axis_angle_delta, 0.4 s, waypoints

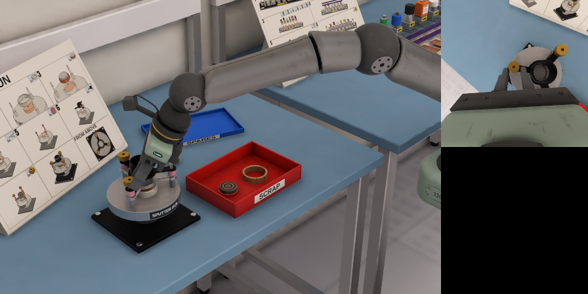R 739 -356 1003, 36 -35 -86, -71 -71 0, 26. Base. Camera 1445 669 1810, -58 -63 -51, -73 68 -2

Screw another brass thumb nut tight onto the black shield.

position: 1.9 -1.7 0.0; rotation: 0.50 0.64 -0.58 0.2; gripper: 2.6
base: 0.0 0.0 0.0
